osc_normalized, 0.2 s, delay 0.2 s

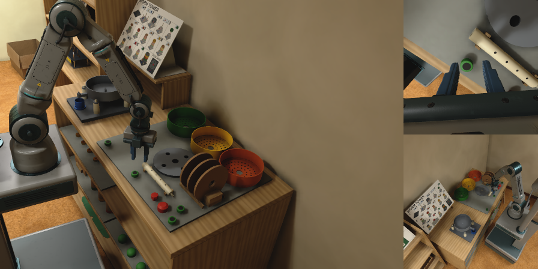R 404 -113 88, 0 1 -100, 79 -62 -1, 36. Camera 21 -1099 942, 45 69 -57, 87 -48 11

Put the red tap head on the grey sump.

[-0.002, -0.293, -0.050, -0.003, 0.003, 0.195, 0.34]
